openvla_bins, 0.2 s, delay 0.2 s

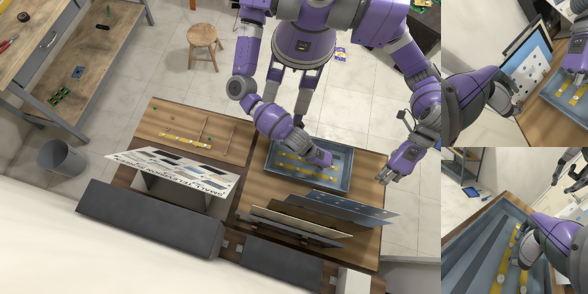R 385 64 1008, 11 39 91, 95 24 -22, 8, tips 16 31 105, 18 64 107, 6 45 64, -10 42 57. L 540 89 832, 0 55 83, 62 -65 43, 30, tips 15 -25 124, 23 -70 126, 7 -70 125, -10 -40 67. Camera 1853, -7 -38 -92

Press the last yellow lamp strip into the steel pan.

101 118 117 111 123 131 34 129 127 129 128 128 128 128 129 130 128 127 131 128 128 128 128 128 128 79 128 128 128 128 128 128 128 128 128 128 128 128
